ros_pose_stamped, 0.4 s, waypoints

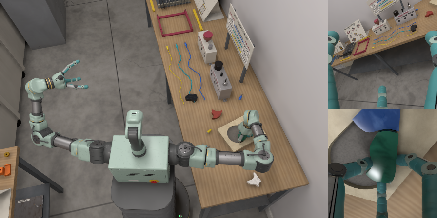R 294 -583 37, 2 -1 -100, -90 -44 -1, 46, tips 0 -26 146, 29 15 146, -30 16 146. L 447 363 435, 51 -82 -25, -86 -51 -7, 142, tips 0 82 147, 71 -41 147, -71 -41 147. Base. Camera -457 -197 1575, 52 7 -85, 5 -100 -5
right_pose: {position: {x: 0.2943, y: -0.5833, z: 0.0372}, orientation: {x: 0.850, y: -0.527, z: 0.010, w: 0.001}}
right_gripper: {position: 0.0460}
right_thumb: {thumb_x: 0.0000, thumb_y: -0.0256, thumb_z: 0.1460}
right_index: {index_x: 0.0291, index_y: 0.0154, index_z: 0.1459}
right_middle: {middle_x: -0.0304, middle_y: 0.0163, middle_z: 0.1460}
left_pose: {position: {x: 0.4466, y: 0.3625, z: 0.4354}, orientation: {x: 0.677, y: -0.408, z: 0.545, w: 0.280}}
left_gripper: {position: 0.1421}
left_thumb: {thumb_x: 0.0000, thumb_y: 0.0820, thumb_z: 0.1466}
left_index: {index_x: 0.0711, index_y: -0.0410, index_z: 0.1465}
left_middle: {middle_x: -0.0711, middle_y: -0.0411, middle_z: 0.1465}
base: {forward: 0.0000, left: 0.0000, turn_left: 0.000}

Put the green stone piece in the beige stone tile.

right_pose: {position: {x: 0.2933, y: -0.5846, z: 0.0367}, orientation: {x: 0.852, y: -0.523, z: 0.010, w: 0.001}}
right_gripper: {position: 0.0312}
right_thumb: {thumb_x: 0.0000, thumb_y: -0.0164, thumb_z: 0.1426}
right_index: {index_x: 0.0188, index_y: 0.0084, index_z: 0.1420}
right_middle: {middle_x: -0.0222, middle_y: 0.0099, middle_z: 0.1431}
left_pose: {position: {x: 0.4465, y: 0.3628, z: 0.4354}, orientation: {x: 0.676, y: -0.408, z: 0.545, w: 0.280}}
base: {forward: -0.0001, left: 0.0000, turn_left: 0.000}
